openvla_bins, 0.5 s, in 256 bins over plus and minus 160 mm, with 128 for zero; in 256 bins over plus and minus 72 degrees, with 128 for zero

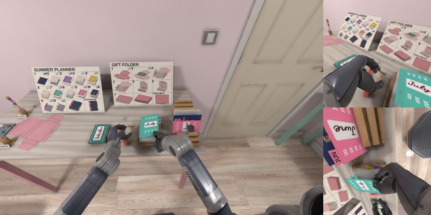R -30 134 677, -63 -38 68, 23 75 63, 0, tips 15 43 124, 23 53 125, 7 53 125, -10 43 56, -22 42 51. L -185 127 699, 43 1 90, 75 55 -36, 30, tips 15 -24 124, 24 -69 125, 7 -70 125, -10 -40 66, -21 -39 60. Base. Camera 665, 0 -71 -70

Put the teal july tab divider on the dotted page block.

127 132 133 130 128 129 0 128 128 128 128 128 128 128 128 128 128 128 128 128 128 128 128 128 128 128 128 128 79 128 128 128 128 128 128 128 128 128 128 128 128 128 128 128 128 128 128
